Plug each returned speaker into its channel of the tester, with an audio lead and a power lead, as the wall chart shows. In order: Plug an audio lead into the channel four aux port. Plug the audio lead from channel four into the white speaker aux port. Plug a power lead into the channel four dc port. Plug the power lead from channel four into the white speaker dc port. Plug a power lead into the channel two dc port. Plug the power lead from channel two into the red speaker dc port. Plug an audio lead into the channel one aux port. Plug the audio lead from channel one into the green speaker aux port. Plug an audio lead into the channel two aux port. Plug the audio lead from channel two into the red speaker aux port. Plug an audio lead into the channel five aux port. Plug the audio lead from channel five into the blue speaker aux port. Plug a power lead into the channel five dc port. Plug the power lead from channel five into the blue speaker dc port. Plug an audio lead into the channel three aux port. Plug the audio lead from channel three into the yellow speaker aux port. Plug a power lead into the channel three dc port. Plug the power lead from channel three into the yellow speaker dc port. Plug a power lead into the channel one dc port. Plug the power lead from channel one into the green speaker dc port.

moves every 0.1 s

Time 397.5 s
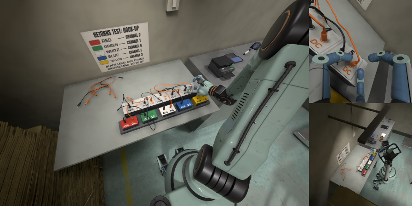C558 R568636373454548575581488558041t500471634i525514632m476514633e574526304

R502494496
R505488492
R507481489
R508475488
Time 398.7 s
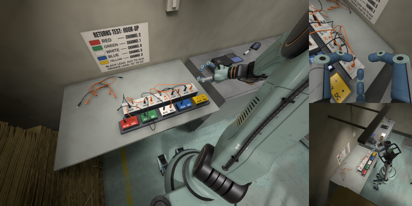C558 R571611368433555549565512575040t500472633i525514633m476514633e571517291

R495487511487488497500
R495489511487489495500
R494490512487490493500
R492491512488491492500
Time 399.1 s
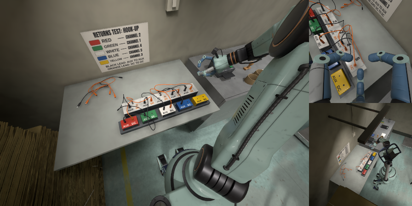C558 R569606372431568526553524581040t500472633i525514633m476514633e570519296

R492494512488492491500
R492496513488493490500
R492498513488494489500
R492500513488496488500
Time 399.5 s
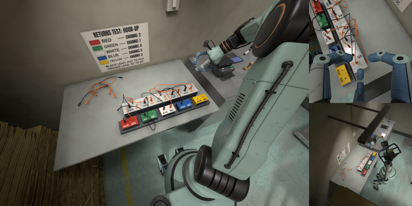C558 R566605377440580505549532582040t500472633i525514633m476514633e567523302

R492501513489497487500
R492503512489498486500
R492504511490499486500
R492505510490500485500
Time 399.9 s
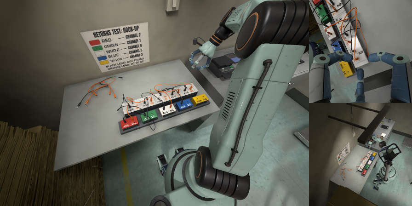C558 R563606382460591487554535577040t500472633i525514633m476514633e564528309

R493507509491501485500
R493508509492501485500
R494509508492502484500
R495509506492503484500
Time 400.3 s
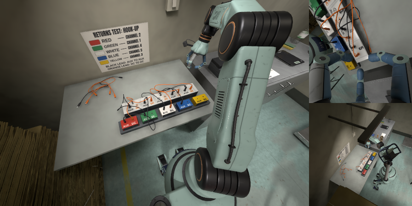C558 R561610385481595475563531571040t500472633i525514633m476514633e559534316

R495510505493503484500
R496510504494504484500
R497510503495504484500
R497510503495504485500
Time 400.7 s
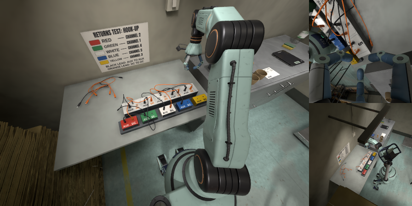C558 R560613386500595468572523565040t500472633i525514633m476514633e553540322

R497510502496503486500
R498509502498502489500
R498512502499501494500
R498516502
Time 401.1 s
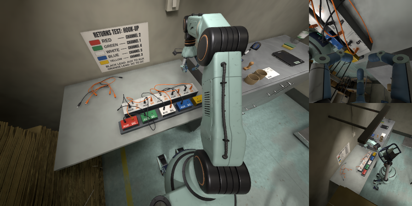C558 R560619388513592463578513562040t500472633i525514633m476514633e550544325

R499512502
hold
hold
hold
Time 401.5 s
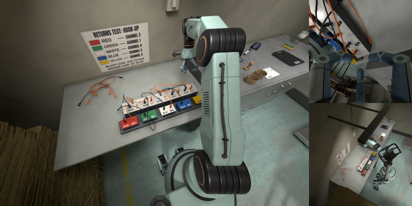C558 R559621388513592463578513562040t500472633i525514633m476514633e550546326

R502506498
R505511497500498501500
R504509497499494502500
R501504499498490504500
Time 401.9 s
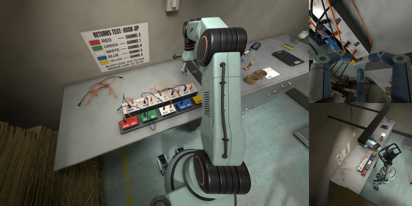C558 R561624387513592463573516566040t500472633i525514633m476514633e550545326

R500503500498487505500
R500504500498485506500
R500504500497484506500
R500503500497484506500
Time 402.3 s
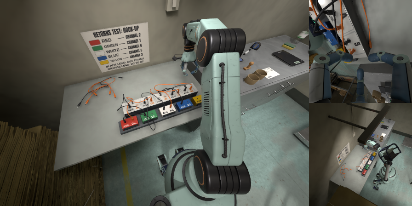C558 R561625387513592463555524580040t500472633i525514633m476514633e550546327

R500503500497484506500
R500504499497484506500
R500504500497484506500
R501504500498484507500
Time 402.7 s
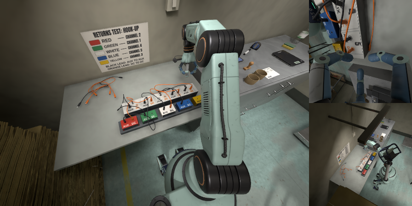C558 R561627387514592462532532589040t500472633i525514633m476514633e550547327

R501503500498484507500
R500503500497485506500
R500504500497485506500
R500504500497484506500
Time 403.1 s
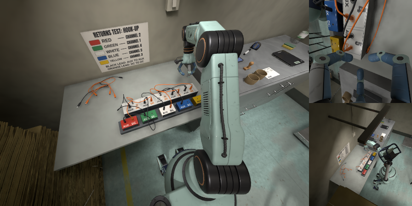C558 R561628387514592462510537592040t500472633i525514633m476514633e550547328

R500503500497484506500
R500503500498484506500
R500503500498485506500
R500503500498486506500
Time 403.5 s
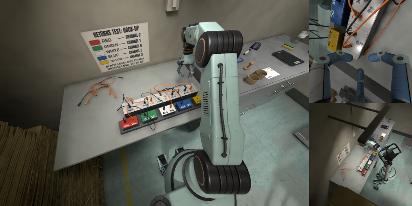C558 R561630387514591462482540590040t500472633i525514633m476514633e550548328

R500504500498488505500
R500506500498490504500
R500511500
R500515500
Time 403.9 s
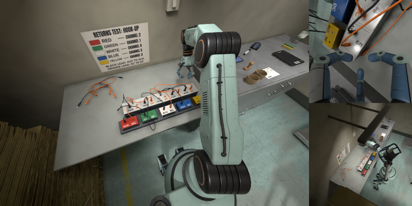C558 R561633387514591462470541586040t500472633i525514633m476514633e550549329

R500511499500500500500
hold
R500500500
hold
Rt500501500i499500500
Rt500506504i496498503m504498503
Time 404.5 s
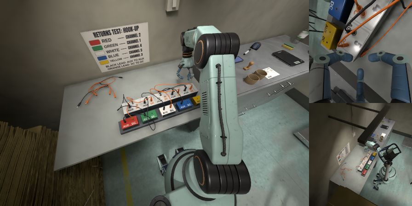C558 R561635387514591462470541586040t500472633i525514633m476514633e550550329

Rt500526508i494498515m505497515
Rt500543505i491498521m507495521
Rt500553493i492500518m506496518
Rt500539489i491498508m507495508
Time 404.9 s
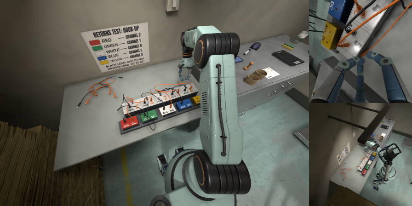C558 R561635387514591462470541586020t500503642i521514651m478512651e550550329

Rt500522489
Rt500504497i496498499m503498499
Rt500497502i497498496m503499496
Rt500483512i496495485m505498485
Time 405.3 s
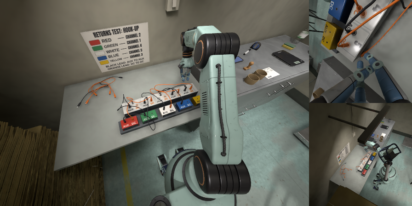C558 R561635387514591462470541586027t500531632i513512654m485508654e550550329

Rt500474515i499496468m503499468
Rt500474511i506500460m499501460
Rt500484506i508503468m494504468
Rt500488505i503504480m497505481
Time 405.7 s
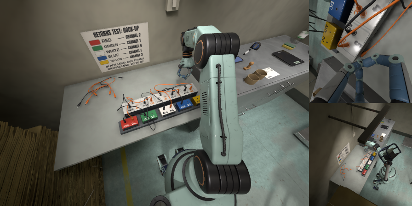C558 R561635387514591462470541586009t500507644i514507616m487506616e550550329

Rt500492503i503503496m497503493
Ri501501498m497502498
R500501500t500496501
R500508499
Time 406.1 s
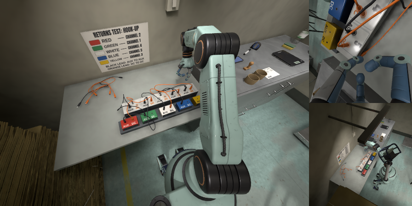C558 R561636387514591462470541586009t500500647i516509609m484509609e550550329

R501517498
R501524497
R501527497
R501527497
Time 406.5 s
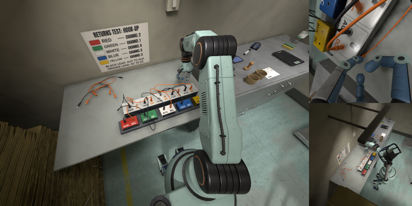C558 R561645385514591462470541586009t500500646i516509609m483509608e550553331

R500526497
R500524497
R501525496t500496502
R502518496t500494504
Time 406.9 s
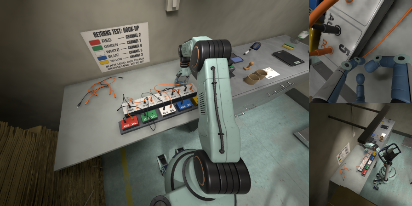C558 R561653385514591461470541586013t500505644i516509609m483509608e550557333

R502514496t500493504
R501510499t500492504
R500507502t500494503
R498504506t500493502
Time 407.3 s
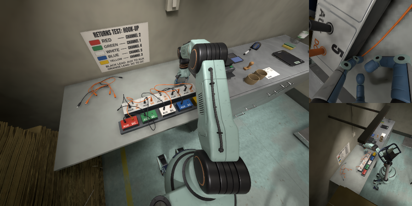C558 R561657386515591461470542586010t500500647i516509609m483509608e550560334

R497503509
R496500514t500498501
R495500516t500503499
R494500515
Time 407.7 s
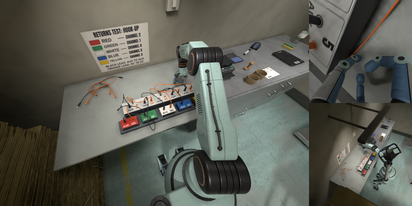C558 R559658391514591461470541586012t500496649i516509609m483509608e549565337

R494500514t500504498
R495500512t500502499
R496499509
R498494505
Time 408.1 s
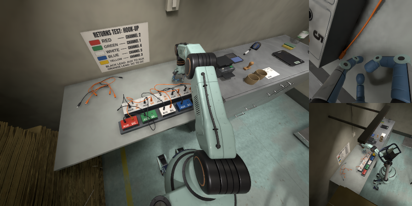C558 R557657397514591462470541586009t500500647i516509609m483509608e548572339

R500486501
R501478498
R501473497
R501470498
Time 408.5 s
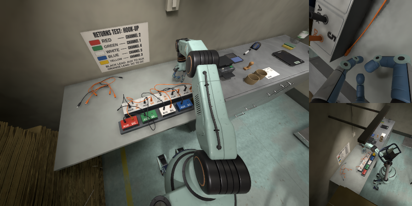C558 R557649397514591462470540586009t500500647i516509609m483509608e549567337

R501470498
R501473498
R501478498
R501488499
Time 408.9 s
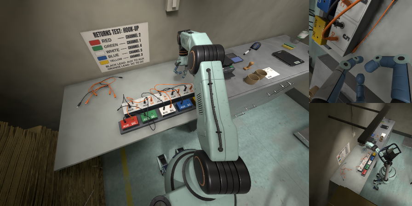C558 R558637396514591462470540586009t500500647i516509609m483509608e549561335

hold
hold
Rt500499500
Rt500488504i503502511m497502511
Rt500461509i518510531m483510531
